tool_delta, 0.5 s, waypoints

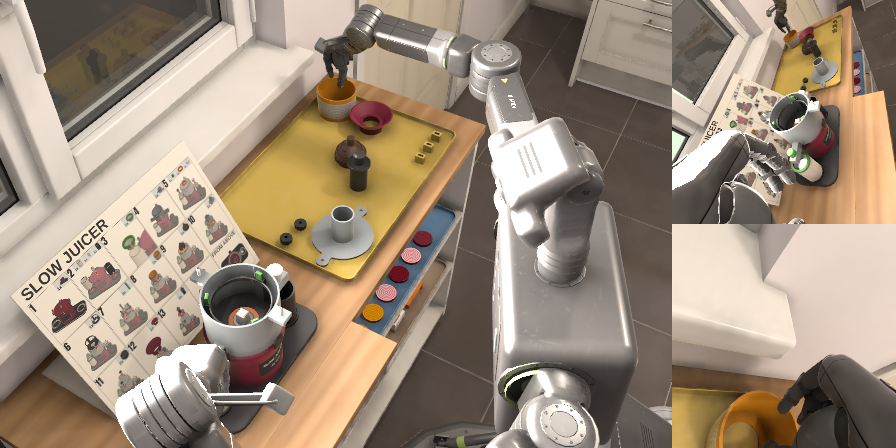R 3 1052 1443, 0 100 0, -49 -1 87, 16, tips 15 25 125, 15 68 126, 7 43 74, -10 40 66, -22 39 60. L -145 804 431, 0 100 0, 7 0 -100, 32, tips 15 -23 124, 24 -70 125, 6 -70 125, -10 -40 66, -22 -39 59. Base. Camera 1957, 0 74 68, 100 0 0

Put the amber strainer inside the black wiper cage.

R499500521500500500499t500500500i500500500r500500500l501500500 L500500500500500500501t500500500i500500500r500500500l501500499 B500500500
